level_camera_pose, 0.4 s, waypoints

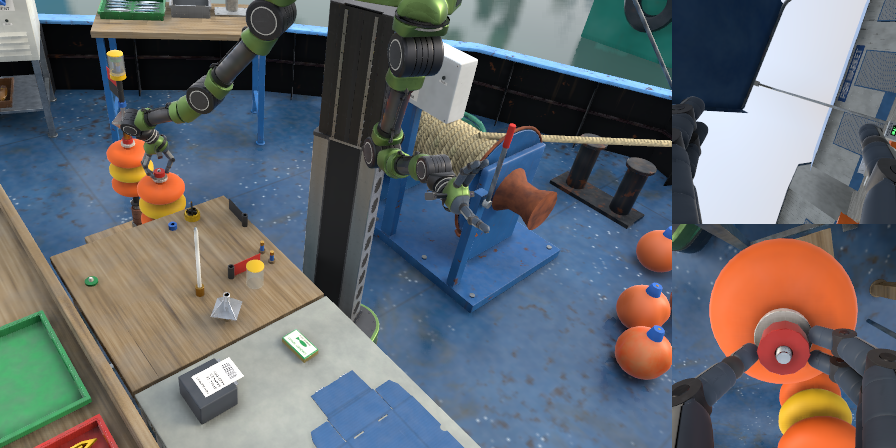R -554 1306 1859, 1 100 -3, -87 0 -49, 41, tips 0 -30 145, 12 29 147, -12 28 146. L 409 746 1069, 25 -59 -77, 18 81 -56, 126, tips 0 75 145, 12 -74 147, -12 -74 147. Base. Camera 2178, 6 63 78, 100 -10 0
R361826715501600497413500451041t500500500i500500500m500500500 L602687517525441423518581444126t500500500i500500500m500500500 B500500500

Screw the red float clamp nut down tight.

R361827714501600498434499425044t500499500i500501500m500501500
